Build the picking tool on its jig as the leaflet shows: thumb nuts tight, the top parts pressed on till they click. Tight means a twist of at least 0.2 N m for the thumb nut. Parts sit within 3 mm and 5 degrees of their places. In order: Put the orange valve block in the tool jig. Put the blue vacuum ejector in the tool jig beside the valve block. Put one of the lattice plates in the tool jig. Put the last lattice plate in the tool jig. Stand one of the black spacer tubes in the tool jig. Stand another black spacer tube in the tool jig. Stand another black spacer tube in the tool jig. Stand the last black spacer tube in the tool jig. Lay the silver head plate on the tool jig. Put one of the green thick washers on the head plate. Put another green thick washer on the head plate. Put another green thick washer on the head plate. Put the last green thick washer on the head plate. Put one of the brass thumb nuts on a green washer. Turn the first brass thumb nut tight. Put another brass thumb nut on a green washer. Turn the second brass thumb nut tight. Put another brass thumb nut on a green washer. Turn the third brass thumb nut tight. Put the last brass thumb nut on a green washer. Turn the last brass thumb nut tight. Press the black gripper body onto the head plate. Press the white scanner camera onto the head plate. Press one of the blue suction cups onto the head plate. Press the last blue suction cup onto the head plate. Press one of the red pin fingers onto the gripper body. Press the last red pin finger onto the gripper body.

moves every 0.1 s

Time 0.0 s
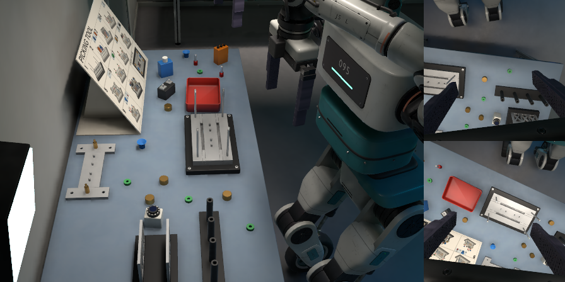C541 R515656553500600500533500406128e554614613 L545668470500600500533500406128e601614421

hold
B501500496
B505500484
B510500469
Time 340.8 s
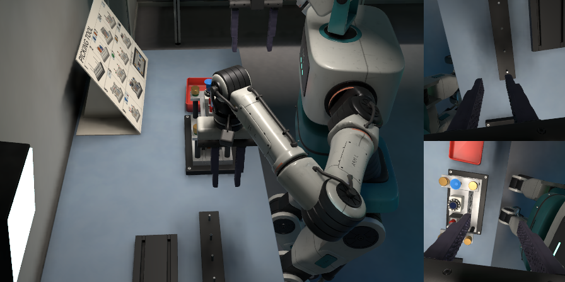C541 R532675541500600500600500506080e534630612 L515707448500600500400500493037e557662390

done
